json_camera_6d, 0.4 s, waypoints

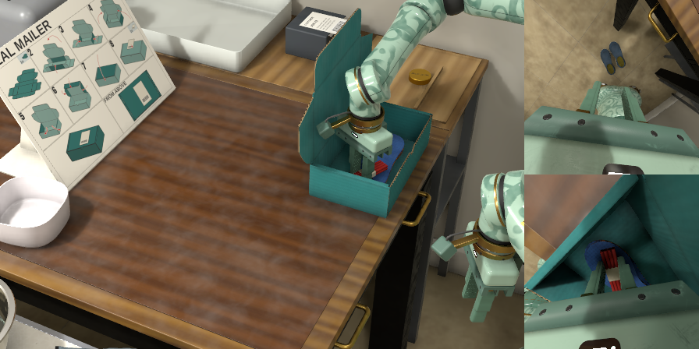R 195 -1 1695, 1 78 63, -58 -51 63, 23. L 325 197 1317, -8 78 62, -7 -63 77, 38. Base. Camera 1101, -1 -78 -63
{"right": {"position": [0.195, -0.001, 1.695], "rotation": [-0.811, 0.374, -0.449, -0.584, -0.507, 0.634], "gripper": 0.023}, "left": {"position": [0.325, 0.197, 1.317], "rotation": [-0.995, -0.019, -0.103, -0.068, -0.629, 0.774], "gripper": 0.038}, "base": [0.000, 0.000, 0.000]}

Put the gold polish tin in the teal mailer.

{"right": {"position": [0.195, -0.001, 1.695], "rotation": [-0.817, 0.361, -0.450, -0.577, -0.506, 0.641], "gripper": 0.037}, "left": {"position": [0.326, 0.197, 1.317], "rotation": [-0.994, -0.023, -0.105, -0.067, -0.629, 0.775], "gripper": 0.038}, "base": [0.000, 0.000, 0.001]}
